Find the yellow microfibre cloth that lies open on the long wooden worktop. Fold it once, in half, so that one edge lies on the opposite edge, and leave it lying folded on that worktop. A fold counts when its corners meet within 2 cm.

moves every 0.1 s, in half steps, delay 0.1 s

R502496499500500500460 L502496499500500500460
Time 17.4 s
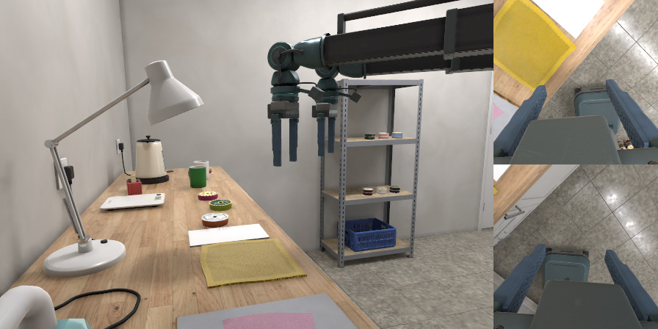C507 R555524480500600500552501585080e579461472 L520524439500600500553500585080e542461427

R495496496501498502460 L500496496501498502460
R485496488503496505460 L495496489503494505460
R467494476506490510460 L486494478506490510460
R449494463510484517460 L479494466510486517460
R432492455511480522500 L472492458511480522500
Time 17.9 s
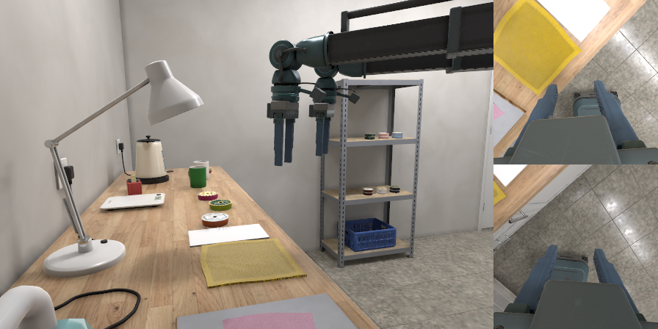C507 R548524476492600504546500589034e577461465 L517524435493600504547500588035e544461420

R424488448513478525500 L468488452513476525500
R419482449512476528500 L465482451512476528500
R420480446509476527500 L466480448509476527500
R420476446508476528500 L468476452508476528500
R418472447506476529500 L465472451506476529500
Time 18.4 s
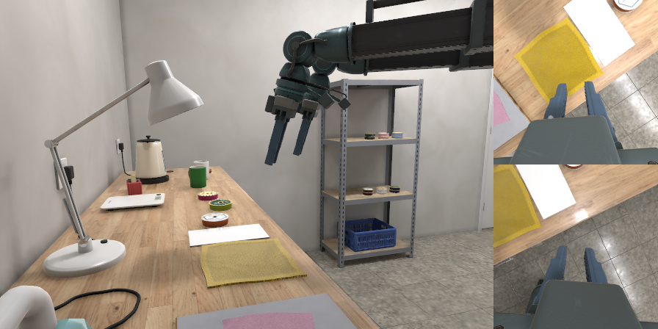C507 R526521461467594509526500597023e572462451 L508521422467594509526500597023e551462405

R420470446506476529500 L465470451506476529500
R420468446504476530500 L465468451506476529500
R419464444502476529500 L467464450503476528500
R418460447502476529500 L467460450502476529500
R420458446502476529500 L466458453500476531500
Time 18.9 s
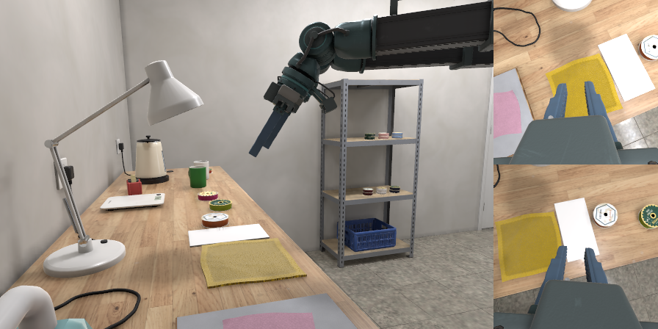C507 R504513447442582502504500600023e565461442 L498513408443582503504500600023e557461397

R421456448500476531500 L466456453500474531500
R425456450497476530500 L469456453499476529500
R430456454498478527500 L471458457497480525500
R445462463496484521500 L477464467496484521500
R463472474497488514500 L485470476497488514500
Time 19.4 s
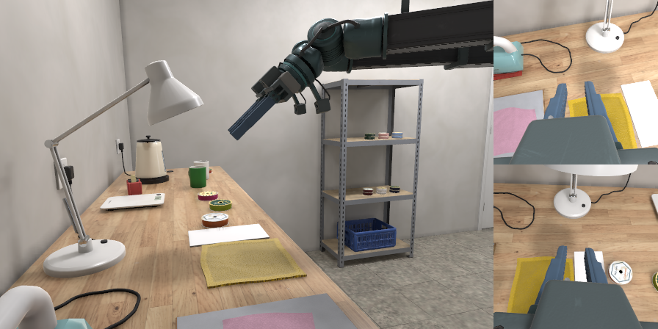C507 R484503434425566488484500599023e556462439 L489503397426566489484500599023e559462394

R482482485498492508500 L494480487498492508500
R497488495
hold
hold
R503496501
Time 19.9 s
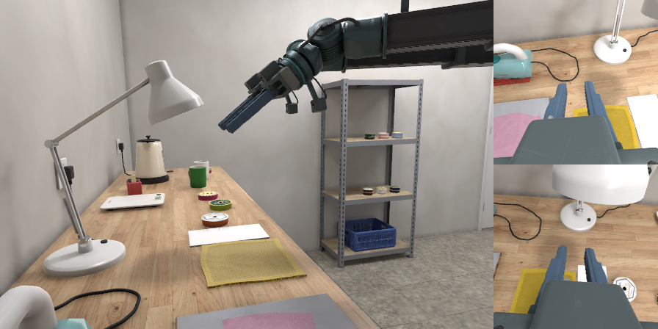C507 R481501432424563485481500598023e555461439 L488501395424563485481500598023e559461395

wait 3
L504494500
hold
hold
L503496501
hold
R503500501 L503500501
R503508501e499514498 L503508501e500514500
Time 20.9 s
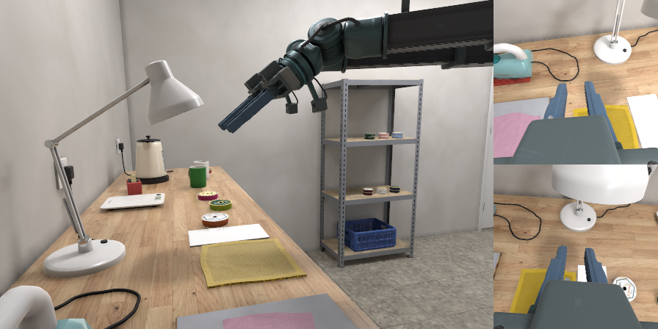C507 R481501432424563485481500598023e554462439 L488501395424563485481500598023e559462395

R503520501e499524498 L503518501e500524500
R502528499e499534498 L503528501e500534500
R502538499e497540499 L503536501e498540501
R503546501e497544499 L504544500e497544499
R503552501e495546499 L504552500e493546500
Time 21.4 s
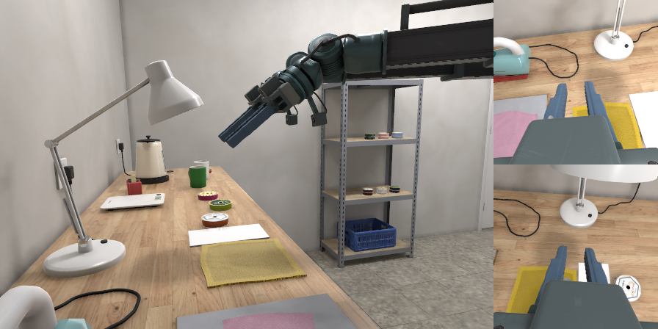C507 R481511432424563485481500598023e554471439 L489511395424563485481500598023e559471395

R503550501e495544499 L502550499e493544500
R504548500e497544499 L502548499499500503500e496544500
R504548500e497544499 L503548501e496544500
R503546501e497544499 L503546501e498544501
R502546499e497544499 L503546501e498544501
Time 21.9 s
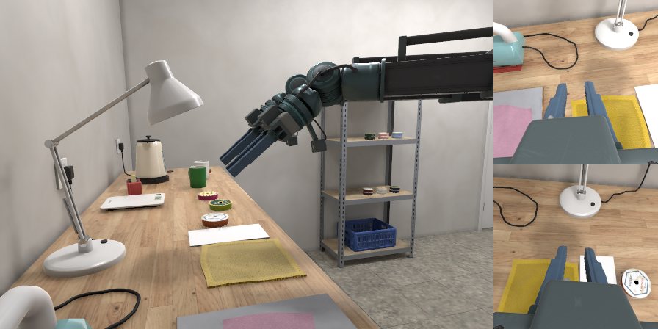C507 R481524432425564485481500598023e554483439 L488524395425564486481500598023e559483395

R503546501e497544499 L503546501e498544501
R503546501e497544499 L503546501e498544501
R503546501e498544501 L503544501e498544501
R503548501e497544499 L503548501e497544499
R503546501e497544499 L503548501e497544499
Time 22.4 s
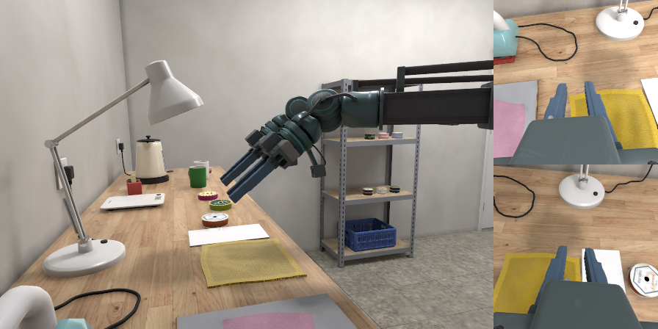C507 R481538432425564485481500598023e554496439 L489538395425564486481500598023e559496395

R503546501e497544499 L502546499e498544501
R503546501e497544499 L502546499e498544501
R503546501e497544499 L503546501e498544501
R502546499e497544499 L503544501e500544500
R502546499e497544499 L503544501e500544500
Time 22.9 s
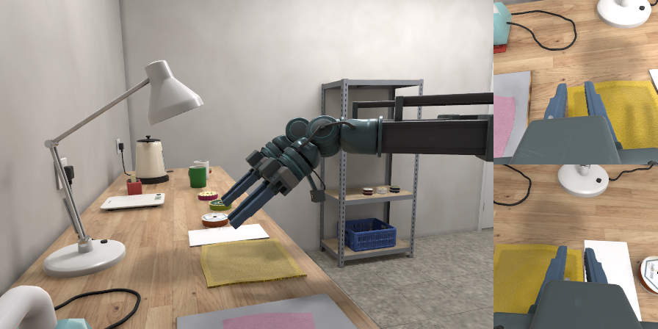C507 R481550432425564485481500598023e554508439 L488550395425564486481500598023e559508395

R502546499e497544499 L503546501e498544501
R503544501e500544500 L503546501e498544501
R503540501e501544502 L503540501e500544500
R503532501e504542500 L502532499e504542500
R503520501e503530501 L502520499e503530501
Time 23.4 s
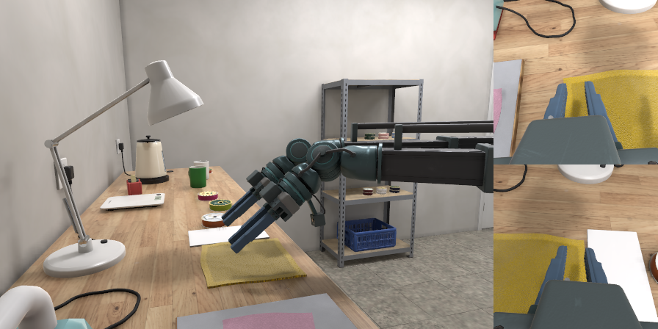C507 R481560432424563485481500598023e554521439 L488560395424563485481500598023e559521395

R503508501e500514500 L503508501e500514500
hold
hold
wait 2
R493498497502500499500 L497498499
R485502495502500496500 L490502499501500497500
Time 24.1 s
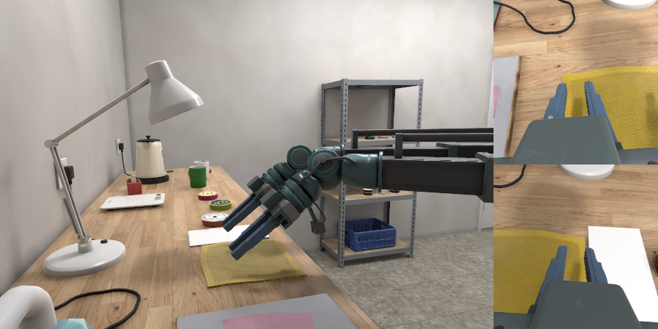C507 R481562432424563485481500598023e554522439 L488562395424563485481500598023e559522395

R474512492502500492500 L482512497502500492500
R466520490502500487500 L475520497503500486500
R460526489503500482500 L473526498503500482500
R462530491504502479500 L474530500504500479500
R471524492504502479500 L480524498504500479500
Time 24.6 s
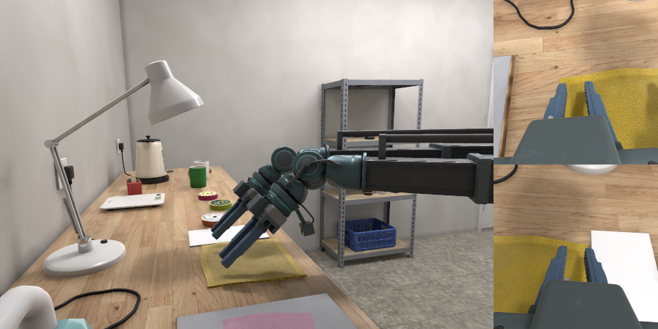C507 R471569430433573487481500598023e539522436 L481569395433573487481500598023e547522394

R481518493504500484500 L487518498502502485500
R492508498 L496508500502502492500
hold
L503494501
R503494501500500500500
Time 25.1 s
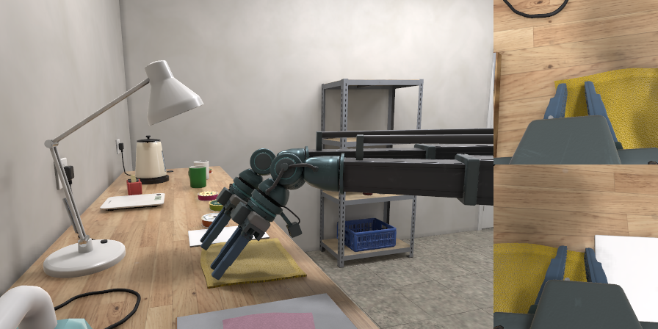C507 R468572429439578489481500598023e532522434 L479572395439578489482500598023e541522393

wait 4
L500494500
hold
hold
hold
R502496499 L503496501499498498500
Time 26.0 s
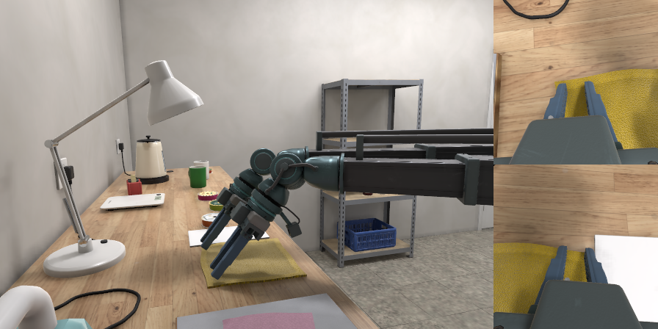C507 R468572429439578489481500598023e532522434 L479572394438578489482500598023e541522393

R502498499501500497500 L503500501
R504500500500500496500 L503500501500500496500
L503502501501500495500
R504496500 L503502501
R504498500 L503502501501500497500
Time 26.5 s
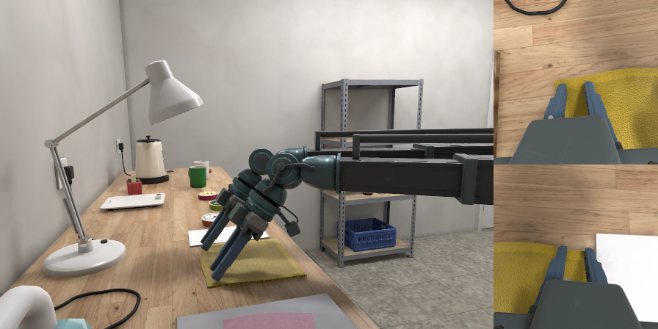C507 R469573428440579488481500598023e531522434 L479573395441580488481500598023e540522394

R504498500501500497500 L503500501501500495500
R505498501 L502500499
L502502499501500495500
R505498501502500499500 L503502501
R502496499500500500500 L503496501500500500500
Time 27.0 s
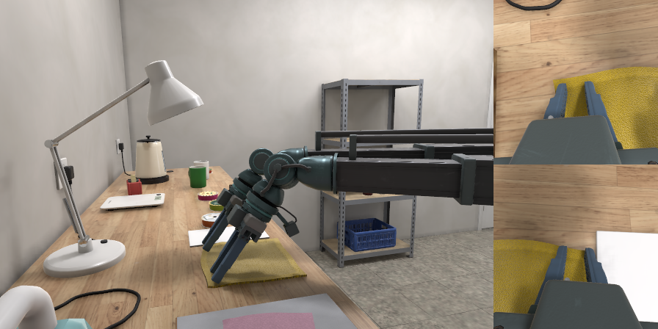C507 R470573429442580489481500598023e531522434 L479574395444582489481500598023e538522393

R500498500
hold
R503496501 L503496501500500500500
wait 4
R504498500502500499500
hold
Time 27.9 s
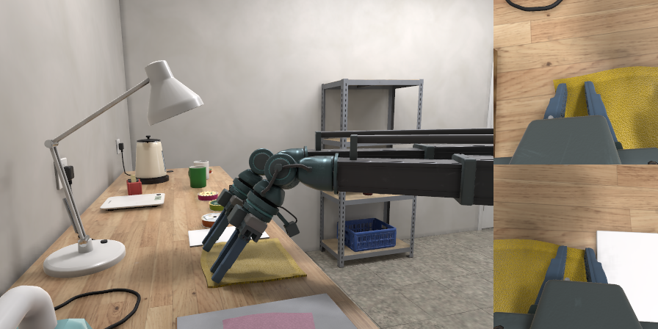C507 R469573429442580489481500598023e531522434 L479574395443581489481500598023e538522394

R504498500501500497500
R504498500
R504498500
R503496501
hold
hold
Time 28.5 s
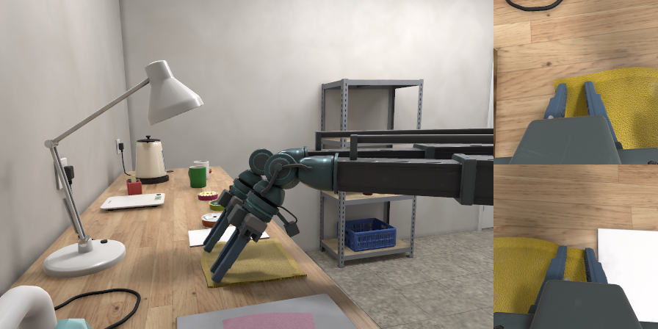C507 R470574428443581489481500598023e531522434 L479574395443581489481500598023e538522394

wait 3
R503498501
R504498500499500498493 L503498501500500500493
hold
L501498502
R502498499502500499504
hold
hold
R501498502500500500495 L503498501500500500495
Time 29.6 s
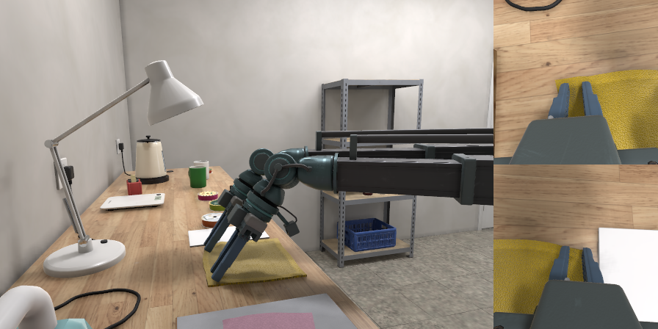C507 R470574428443581490481500598017e531522433 L479574395443581489481500598016e538522394

R500498500
R502498499500500500491 L501498502500500500496
R501498497
R501498497499500498495 L501498502499500498495
L501498502
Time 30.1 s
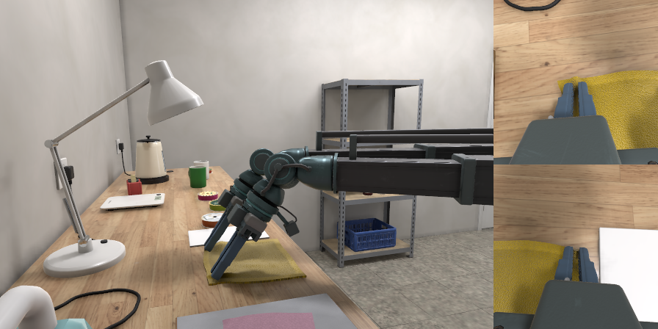C507 R471574427443581489481500598003e531522433 L479574396443582489481500598003e538522394

R500498500 L501498502
L501498502
R501498497 L501498502
L499498503
R500498496
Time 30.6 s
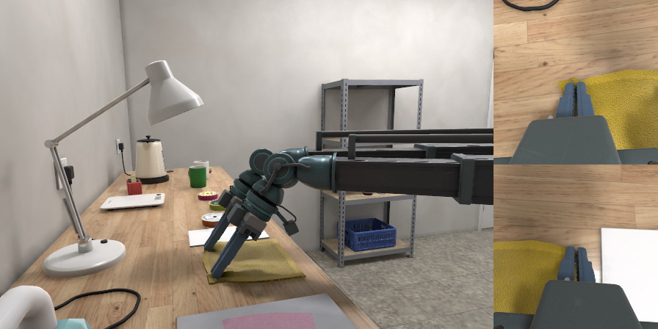C507 R471574427443582489482500598003e531522433 L479574396443582489481500598003e538522395

L501498502
L501498502
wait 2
R501490497499500505500 L503488501500500507500
R501478497498500515500 L503478501499500514500
R502462496496500524500 L505462497498500524500
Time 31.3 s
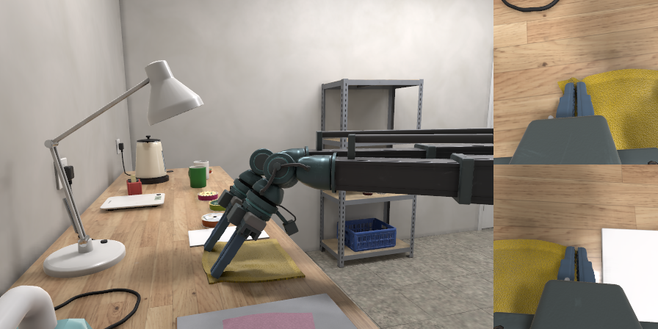C507 R470573427441580489482500598003e534522432 L479573396441580488481500598003e540522395

R504450495495500531500 L505448492495500531500
R504440495493500535500 L505440492493500535500
R501434495492500537500 L503434493491500536500
R501430495492500537500 L502430492492500537500
R501426495494498536500 L502426492494500536500
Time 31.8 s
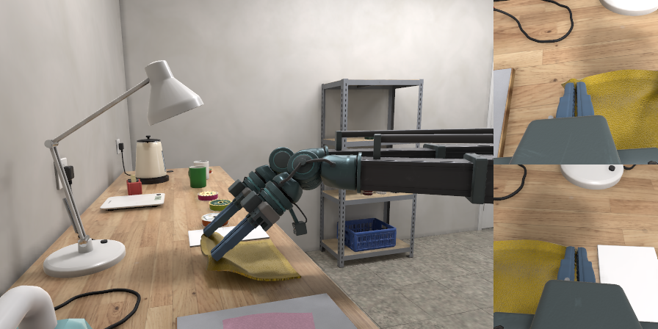C507 R470558425419556485482500598003e547522433 L479558394419556485481500598003e553522395

R501424495494498536500 L502424492494500536500
R501422495492500537500 L502422492492500537500
R500418496492500537500 L501420490492498537500
R497416495492500537500 L499418491492498537500
R495418496494500536500 L496418493493500535500
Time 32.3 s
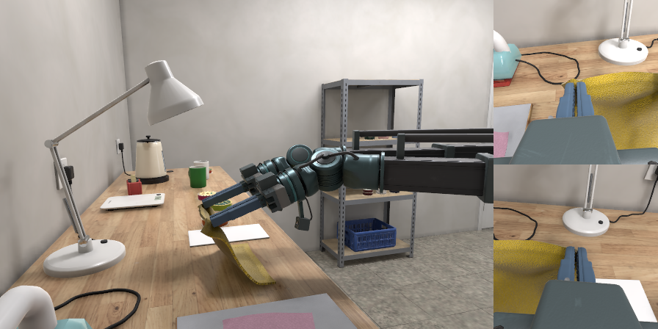C507 R470541424406528482481500598003e555522433 L479541392406529482481499598003e561522394

R495422496495500534500 L496422493493500535500
R502428499495500531500 L502428496493500530500
R511438503495500526500 L512438500495500526500
R520450506496500521500 L523452503496498521500
R526464505497500514500 L528466504497498514500
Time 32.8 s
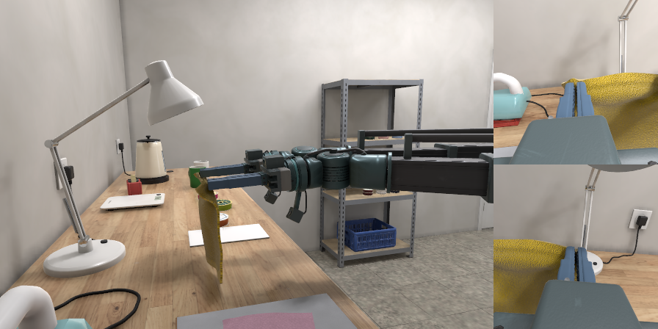C507 R470524424402502481481500598003e558522433 L479524392402501482482499598003e564522394

R532482506 L533484503
R537500508502500499500 L537500503501500497500
R545518508504500491500 L544518506501500490500
R550532509504500484500 L551532506504498484500
R558544511504500479500 L560544510505498478500
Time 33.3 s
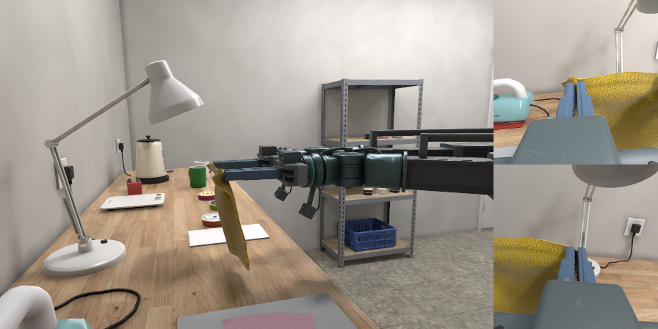C507 R480524425402502481481500598003e568522435 L489524394402502482482500598003e574522395

R565552514503500475500 L566552511503500475500
R570554516505500474500 L571552513503500475500
R572552514506500475500 L571550513504500476500
R567546513504502476500 L563546511505500478500
R557544512503502477500 L555542509504500479500
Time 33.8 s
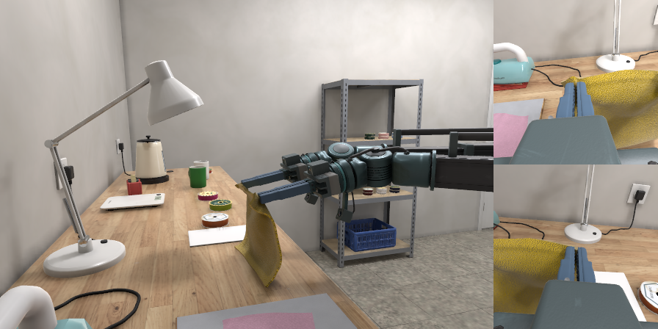C507 R497537429404523482481500598003e583522437 L506537397404523482481499598003e588522396

R543538509504500479500 L542536507503500482500
R533532508504500484500 L534532505504500484500
R525526506503500486500 L525524503502500487500
R518518506501500490500 L517516501501500490500
R509508504501500495500 L510506501
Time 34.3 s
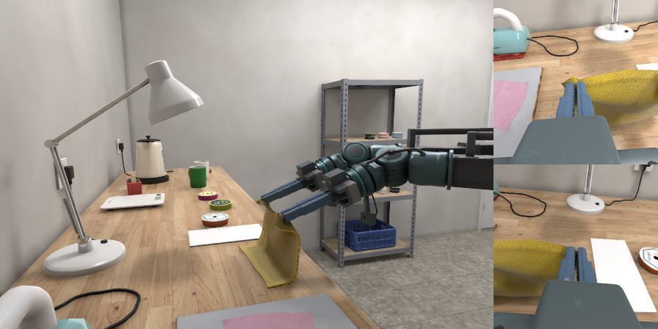C507 R506546430409537483481500598003e588522438 L515546399409537483482500598003e593522396

L504500500
hold
hold
R502504496501502497500 L502504496501498497500
R501514495502502492500 L506514494500498493500
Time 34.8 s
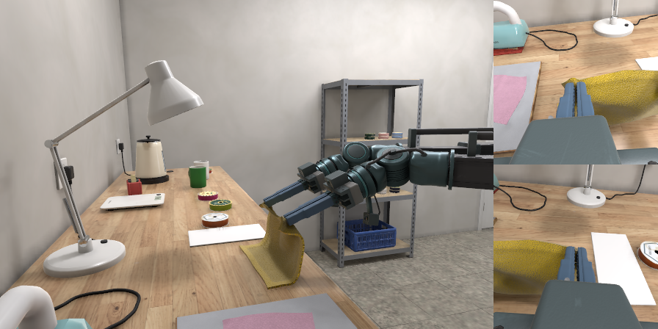C507 R507547430410540483481500598003e588522438 L516548399410540483481499598003e593522397

R499526491503502486500 L505526490501498486500
R495536489505500481500 L503534489503500482500
R483544484504500476500 L490542487504500476500
R472548484505500474500 L479548485505500474500
R466548486506500471500 L470548486507500473500
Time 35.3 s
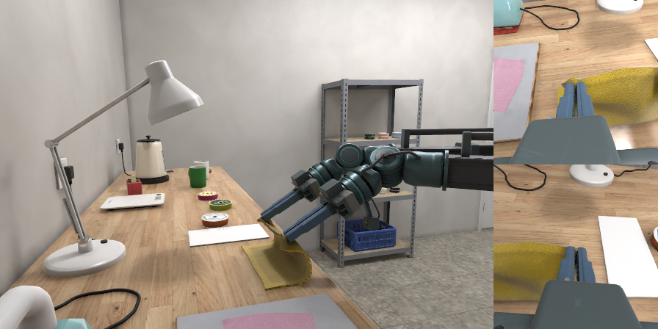C507 R502559427420558485482500598003e579522434 L513559396420558485481500598003e586522394

R466544490505500474500 L469544488505500474500
R474538495506502475500 L474538492503500475500
R482532497505502478500 L481532495505500478500
R487524498503500482500 L488524496503500482500
R493516500502500487500 L493516497502500487500
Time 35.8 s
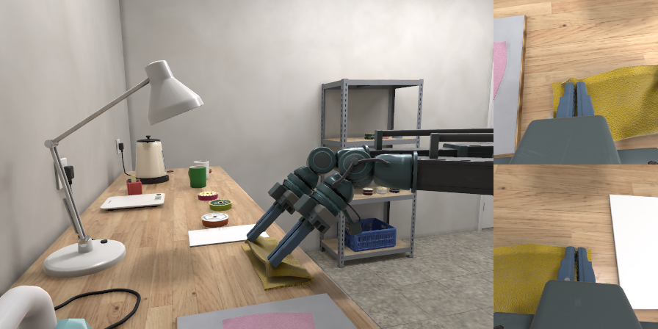C507 R495569425433574488482500598003e563522431 L507569394433573487481500598003e572522392

R498506501 L497506499
R500498500502500499500 L502500499501498497500
hold
R501496502500500500500 L502496499
R503496501500500500527 L502494499500500500527
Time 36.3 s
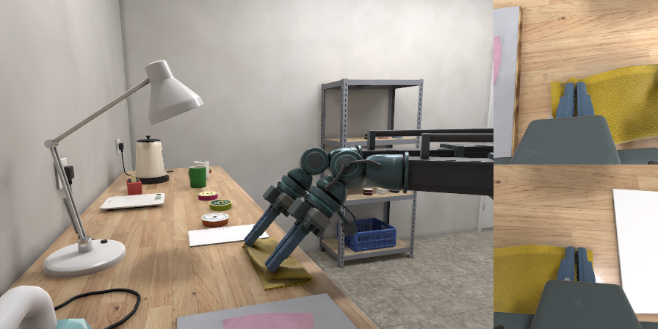C507 R495570425435575488482500598003e561522431 L506570394435575487480500598003e570522392

hold
R502496503 L502496496498500501500
hold
R501496506 L504496495
R500492504498500501500 L504492495
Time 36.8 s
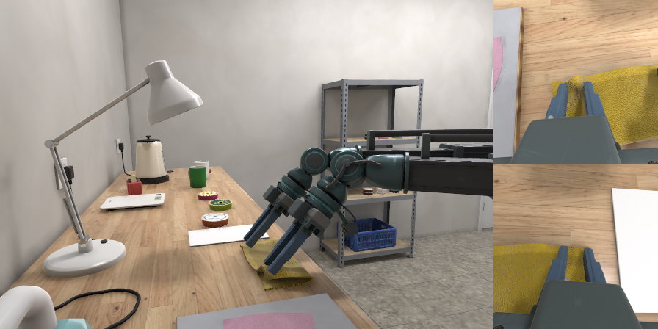C507 R495570426435575488482500598030e561522431 L506570393435575487480500598030e570522392

R501488506499500505500 L503488493499500505500
R502480508498500513500 L506480494497500511500
R507468507497500518520 L510468494497500518520
R515456509494500525500 L517454494497500525500
R524446513494500529500 L529446494494500529500
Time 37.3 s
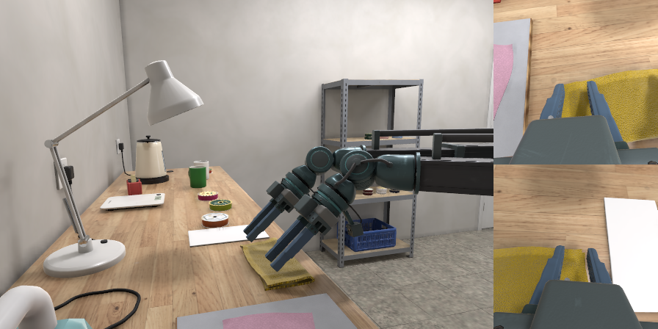C507 R497563428424564486482500598030e568522434 L509563391424563485480500598041e577522391

R539446518494500529500 L544446499493500527500
R553448521495500526500 L557450501494500525500
R559456523496500521500 L564458501496500521500
R561466523498500515500 L567466499498500515500
R556476522499500510500 L560476498497500511500
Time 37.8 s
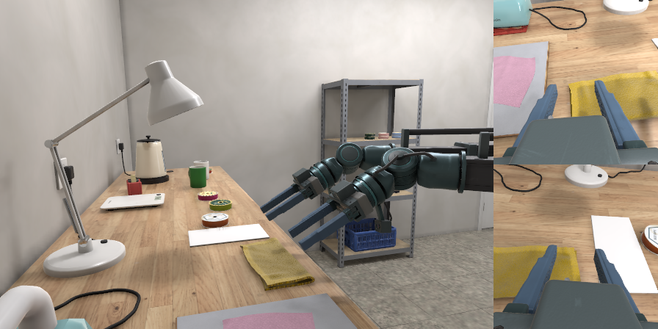C507 R511552434413547484482500598050e588522440 L524552391413547483481500598050e598522390

R547482516500500507500 L548482499498500508500
R531488512 L533490501
R515494505
hold
hold
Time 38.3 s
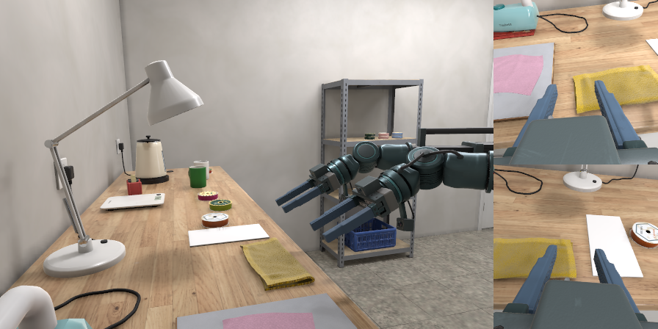C507 R516551436412545484482500598050e596522442 L530551391412545482481500598050e605522389

L503496501
hold
hold
hold
hold
hold
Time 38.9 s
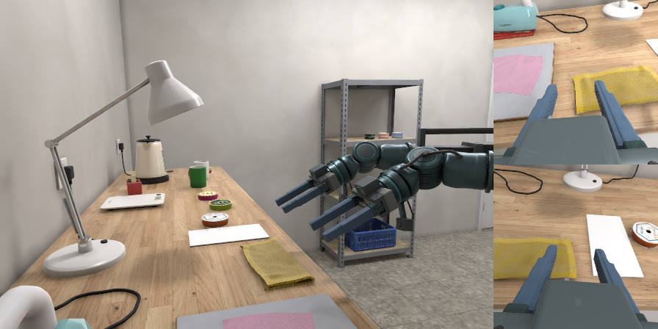C507 R516551436412545484482500598050e596522442 L530551392412545482481500598050e606522389

hold
hold
hold
hold
